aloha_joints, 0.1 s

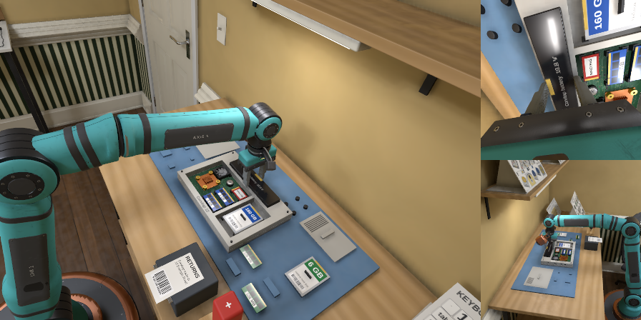R joints 22 9 89 0 81 -96, 705 -258 63, 1 0 -100, -96 27 -1, 50. Base. Camera 135 -617 743, 60 44 -67, 65 -75 8
[0.381, 0.161, 1.547, 0.000, 1.422, -1.680, 0.45, 0.000, 0.000, 0.000]

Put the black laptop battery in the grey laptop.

[0.381, 0.164, 1.563, 0.001, 1.409, -1.680, 0.36, 0.000, 0.000, 0.000]
